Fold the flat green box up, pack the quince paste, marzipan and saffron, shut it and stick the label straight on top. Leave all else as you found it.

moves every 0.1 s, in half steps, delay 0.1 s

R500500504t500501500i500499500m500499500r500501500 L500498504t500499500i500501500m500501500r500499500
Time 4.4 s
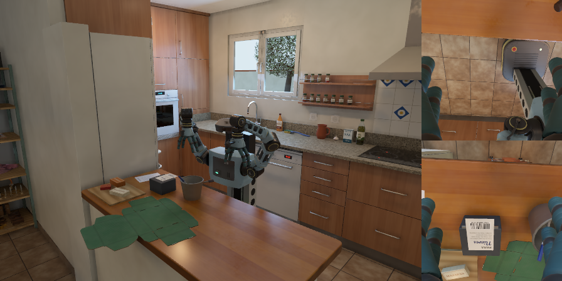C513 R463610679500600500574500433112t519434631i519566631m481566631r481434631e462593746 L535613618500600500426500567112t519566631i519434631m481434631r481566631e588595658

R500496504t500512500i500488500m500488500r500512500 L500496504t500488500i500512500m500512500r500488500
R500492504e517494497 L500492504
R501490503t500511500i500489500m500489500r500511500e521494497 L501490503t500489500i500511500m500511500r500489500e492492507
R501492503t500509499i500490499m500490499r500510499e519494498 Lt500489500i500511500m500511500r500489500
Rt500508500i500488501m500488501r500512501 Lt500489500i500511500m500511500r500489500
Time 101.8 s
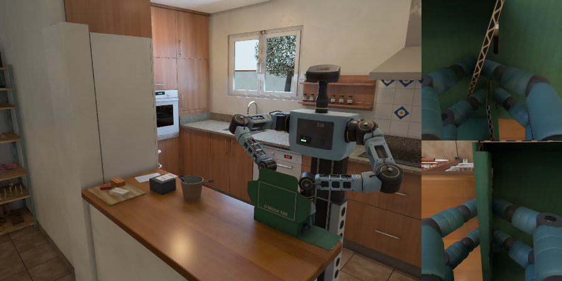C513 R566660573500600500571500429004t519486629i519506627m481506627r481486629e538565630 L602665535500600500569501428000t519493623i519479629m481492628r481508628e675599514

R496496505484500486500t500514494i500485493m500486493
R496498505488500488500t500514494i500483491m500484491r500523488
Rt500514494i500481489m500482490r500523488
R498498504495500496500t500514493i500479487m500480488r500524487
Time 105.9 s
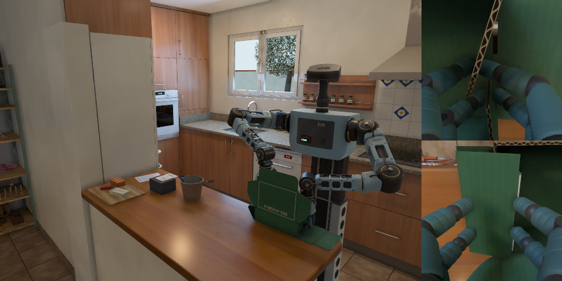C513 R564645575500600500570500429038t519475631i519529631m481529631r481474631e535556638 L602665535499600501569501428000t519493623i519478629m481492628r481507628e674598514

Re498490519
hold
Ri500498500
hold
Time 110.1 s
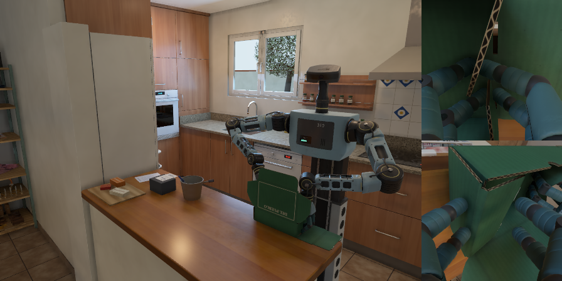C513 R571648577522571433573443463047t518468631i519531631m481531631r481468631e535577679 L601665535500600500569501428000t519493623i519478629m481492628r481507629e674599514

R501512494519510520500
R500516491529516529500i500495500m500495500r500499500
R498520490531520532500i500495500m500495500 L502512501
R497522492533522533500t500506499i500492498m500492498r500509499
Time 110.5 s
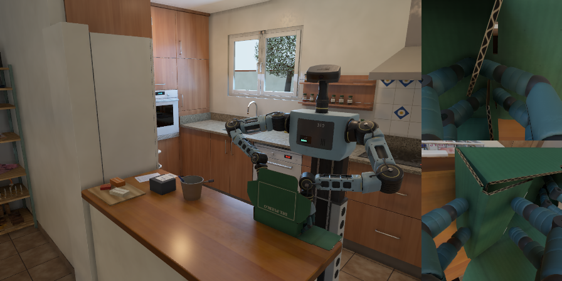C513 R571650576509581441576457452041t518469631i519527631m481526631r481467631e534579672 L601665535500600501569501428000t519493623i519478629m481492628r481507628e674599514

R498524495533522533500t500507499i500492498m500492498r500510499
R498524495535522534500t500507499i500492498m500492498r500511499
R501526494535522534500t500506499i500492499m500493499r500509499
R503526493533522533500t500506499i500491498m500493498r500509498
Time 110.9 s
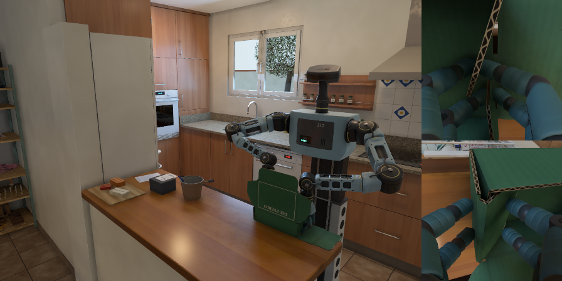C513 R570654576490589455576477439029t518475630i519521630m481518629r481475631e533582662 L601665535500600500569501428000t519493623i519478629m481492628r481507629e674599514

R504524491531520532500t500507499i500491498m500492498r500509498
R505522494527516528500t500507499i500491498m500492498r500510498
R504518495523512522500t500508498i500492498m500492498r500511497
R504512497516508514500t500508498i500492498m500493498r500512497e513504449
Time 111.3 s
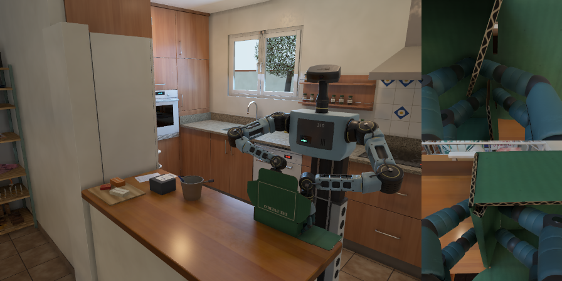C513 R570657575470591472570502429015t518480630i519512628m481509627r481481630e536586644 L601665535500600500569501428000t519493623i519478629m481492628r481507629e674599514

Rt500505499i500498500m500498500r500508498
Rt500502500i500503502m500503501r500504499
Rt500500501i500507503m500505502r500501500
Ri500507503m500505502r500500501
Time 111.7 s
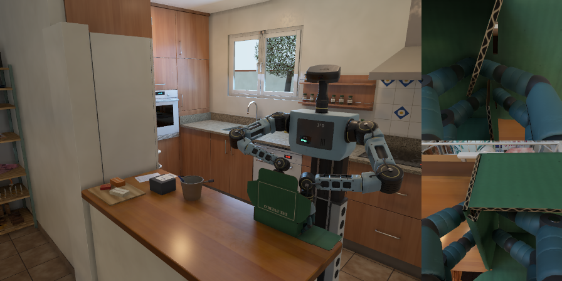C513 R570658575466591476568507427015t518480630i519512629m481509628r481481630e537586640 L601665535500600500569501428000t519493623i519478629m481492628r481507629e674599514

Rt501500500m500506502r500499500
Rt500502499i500499500m500502501r500502500
R500502500497498496500t500511496i500484494m500489495r500516495
R498502504494496495500t500517494i500477489m500480491r500524491
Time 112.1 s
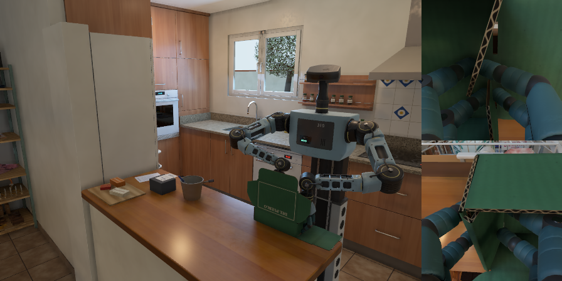C513 R570658575466591476568506427019t518479630i519515630m481512629r481479630e537586640 L602665535499600501569501428000t519493623i519478629m481492628r481507628e675599514

R497500507491494491500t500518494i500477489m500480490r500525490
R497498505488490488500t500517494i500485493m500485493r500524489
R497498505487490485500t500516494i500489495m500485492r500523489
R497498507485490484500t500516493i500487493m500483490r500524488
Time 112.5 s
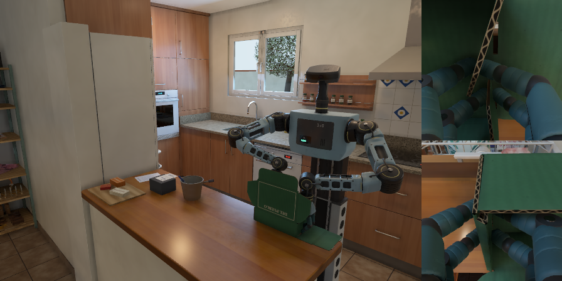C513 R569658576472591470571499430003t518486629i519506627m481505627r481486629e535585646 L601665535500600501569501428000t519493623i519478629m481492628r481507629e675599514

R497498507487492485500i500484492m500480488r500524488
R497498507490492489500t500516493i500482490m500478486r500524487
R497498507i500481489m500477485r500525487
Rt500516492i500479487m500475483r500525486
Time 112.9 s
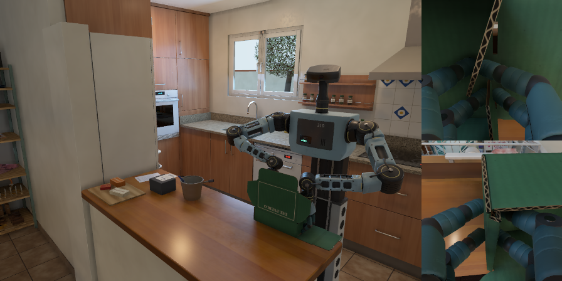C513 R569658576479591464573491433003t518487629i519507628m481506628r481487629e534585652 L602665535499600501569501428000t519493623i519478629m481492628r481507628e675599514

Rt500516492i500478486m500474482r500526485
Rt500517491i500476485m500473480r500527484
Ri500476484m500472479r500528483
Rt500518490i500475483m500471478r500529482
Rt500519490i500474482m500470477
Ri500473482m500469476r500530481
Rt500520490i500472481m500468475r500531480
hold
Ri500472480m500468473r500532479 Lt500495497i500504500m500504499r500497499
R497502505502502501500 Lt500498499i500501500m500501500r500499500
R497506505505504504500 Lt500501500i500499500m500499500r500501500
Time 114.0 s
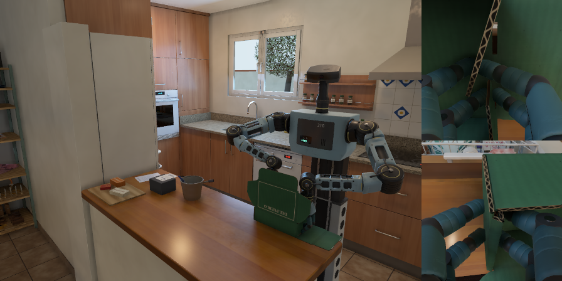C513 R569658576479591463574490433003t518488628i519507628m481506628r481488629e534584653 L602665535499600501569501428000t519493623i519478629m481492628r481507628e675599514

R497510505507506508500 Lt500503500i500497500m500497500r500503500
R499514506509508509500 Lt500505500i500495500m500495500r500506500
R499514506508506506500 Lt500523505i500481502m500481502r500520502
Lt500535507i500474503m500473503r500528503
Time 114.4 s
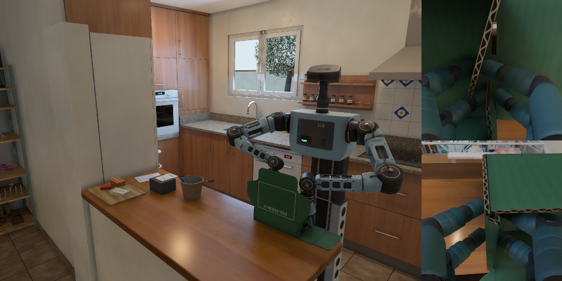C513 R569658576474591467572495431002t518488628i519506628m481506627r481488629e535585650 L602665534499600501569501428008t519500624i519476628m481489627r481510627e674599514

R497514507504502502500i500473482 Lt500530506i500470502m500469502r500529503
L498506504t500517503i500470501m500472501r500527502
L500482504t499510502i500475499m500479500r500522501
Rt500521489i500471478m500471479r500532478 L502448501t499509502i500484498m500491500r500518501
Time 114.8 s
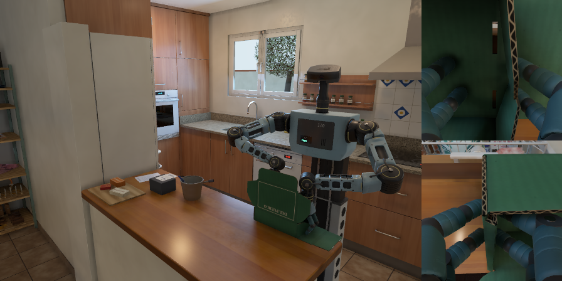C513 R569658576473591468572496431002t518488628i519506628m481506627r481488629e535585649 L601664535500600500569500428059t519526629i519450630m481461630r481531629e674599514

L502412501t500505502i500510501m500503501r500501501
L499390502t500500501m500513502r500495501
L495400506502500501500t500498500i500516502m500513501r500488501
L489420508503500504500i500513500m500506500r500495500
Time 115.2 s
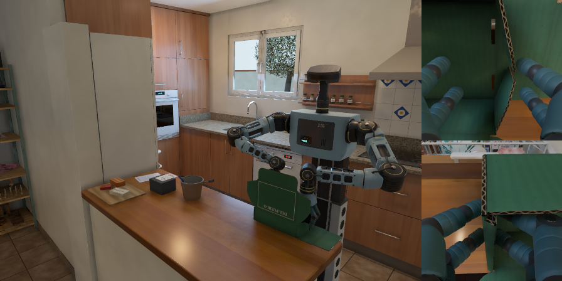C513 R569658577473591468572497430002t518488628i519506628m481506627r481488629e535586649 L602652534499600500570500428063t519532631i519452631m481462631r481539631e675596512

L482446514506500507500i500512500m500505500r500495500
L477468520508500511500i500512500r500496500
L461482531513500519500t500494499i500507500m500510499r500490499
L447492542519502526500t501500500i500503500m500501500r500497500
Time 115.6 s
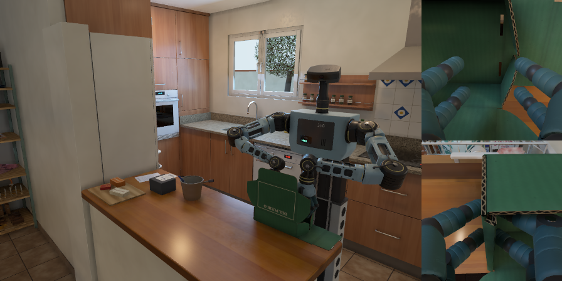C513 R568658577473591468572497430002t518488628i519506627m481506627r481488629e535586649 L598643537494600504569507428047t518530631i519467631m481469631r481532631e674593511

L433498553523502535500t500501500i500502500
L425502558526502539500i500502500
L419504564528500540500r500502500e491526515
L417508569529500538500
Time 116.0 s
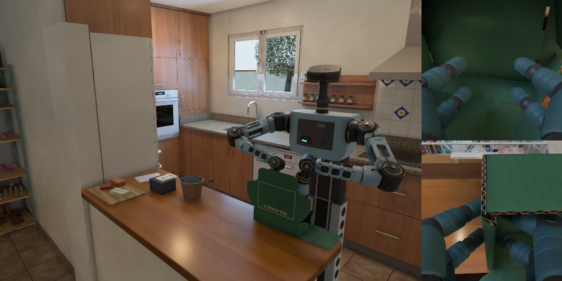C513 R568658577473591468572497430002t518488628i519506627m481506627r481488629e535586649 L589643544479597515566526430046t518531631i519468631m481469631r481530631e673596513

L412514580528502535500
L408520589527502532500
L413522587521502525500
L426522578
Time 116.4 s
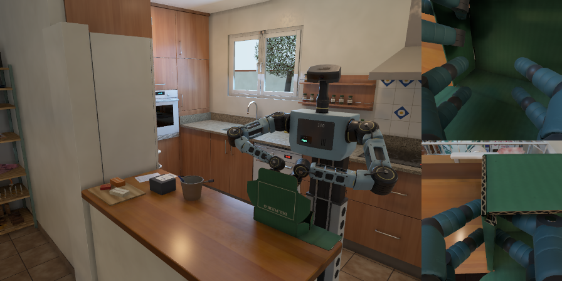C513 R568658577473591468572497430002t518488628i519506627m481506627r481488629e535585649 L575645556462588529559547434046t518531631i519469631m481469631r481531631e669601516

L450516554
L472510531
L489504515501500503500
hold
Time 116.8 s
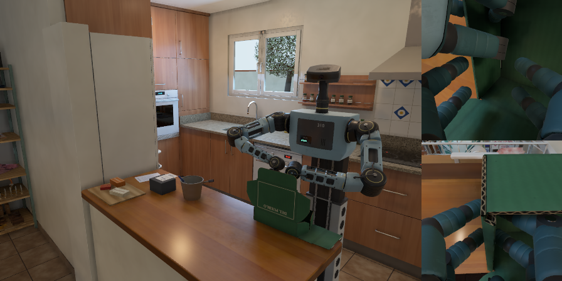C513 R568658577473591468572496430002t518488628i519506627m481506627r481488629e535585649 L567648564458585532557552436046t518531631i519469631m481469631r481531631e662605521

hold
hold
hold
hold
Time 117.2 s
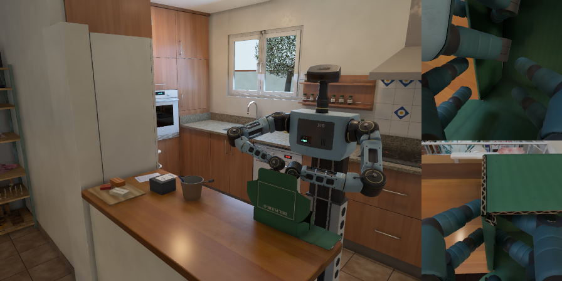C513 R568658577473591468572496430002t518488628i519506627m481506627r481488629e535585649 L567648564457584533556553436046t518531631i519469631m481469631r481531631e662605521

L499502502
L497502501
hold
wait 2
L498508504
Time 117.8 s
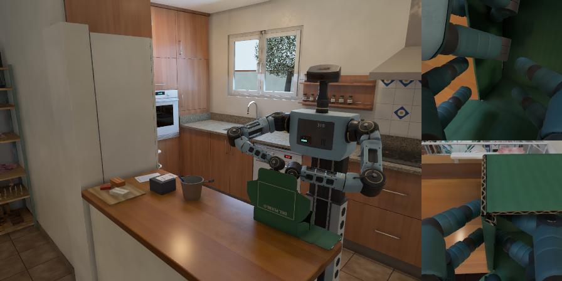C513 R568658577473591468572496430002t518488628i519506627m481506627r481488629e535585649 L566648564457584533556553436046t518531631i519469631m481469631r481531631e662605521

L498518504
L498526504
L498530504
L498530504
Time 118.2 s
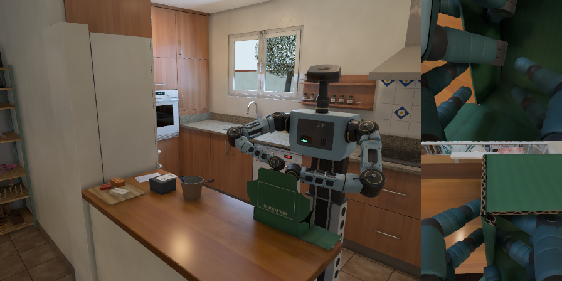C513 R568658577473591468572496430002t518488628i519506627m481506627r481488629e535585649 L566651564457584533556553436046t518531631i519469631m481469631r481531631e662606522

L498528504
L499524502
Li500505500
Li500507500m500503500
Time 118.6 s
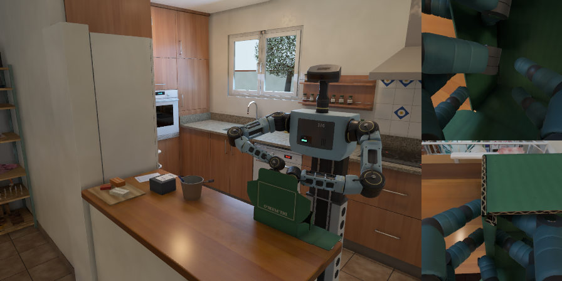C513 R568658577473591468572497430002t518488628i519506627m481506627r481488629e535585649 L566654565456584533556554437052t518531631i519463631m481466631r481531631e662607523

Li500509500
Li500511500m500505500
Li500512500m500506500
Li500513499m500507500
Li500514499
Li500515499m500508500
L502504501498500495500i500516499
L504494502501500494500i500517499m500508500
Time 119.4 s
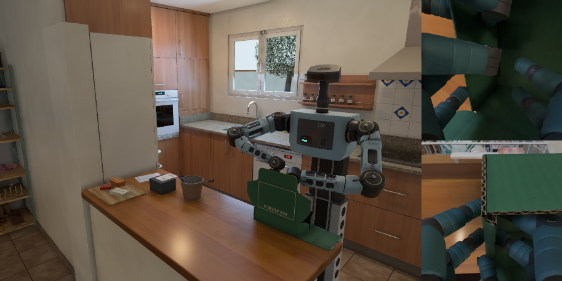C513 R568658577473591468572497430002t518488628i519506627m481506627r481488629e535585649 L566653565456583534556554437050t518531631i519464631m481467631r481531631e662607523

L504486500m500508499
L505484498501500494500i500517498m500508499
L506492496
L507504494
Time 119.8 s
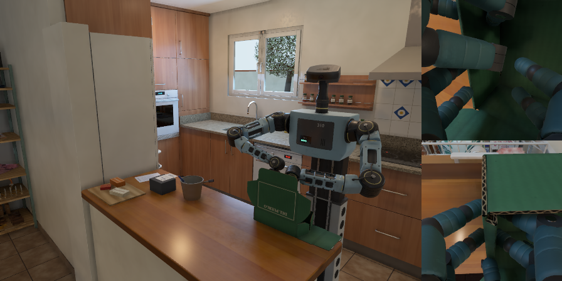C513 R568658577473591468572496430002t518488628i519507627m481507627r481488628e535586649 L566651565459584534557554438042t518531631i519473631m481473631r481531631e662607522

L508516493m500498500
L510524493i500507498m500495500
L508522493
L506520496i500509498m500496500
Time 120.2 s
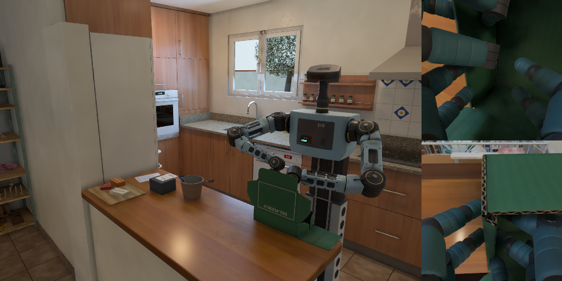C513 R568658577473591468572497430002t518488628i519506627m481507627r481488628e535585649 L567652564458584535557554438045t518531631i519469631m481471631r481531631e663607522

Li500511499m500498501
Li500513499m500499501
Li500514499
Li500515498
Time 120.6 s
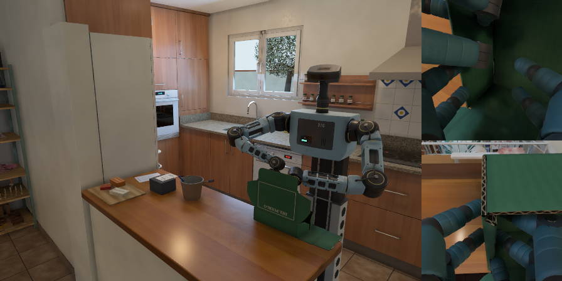C513 R568658577473591468572497430002t518488628i519506627m481507627r481488628e535585649 L568653563458583536557555439049t518531631i519466631m481467631r481531631e664607522

Li500516498m500501500
hold
Rt501519490i500472481m500472481r500530481 Li500517498m500502500
R497516505t501517492i500475484m500475484r500527484 Li500518498
R497520505t500515493i500478486m500477486r500525486
Rt500514493i500479487m500479487r500523487 Li500519498m500503499
Rt500513494i500480488m500480488r500522488
R497520505i500481489m500480489r500521489 Li500519497
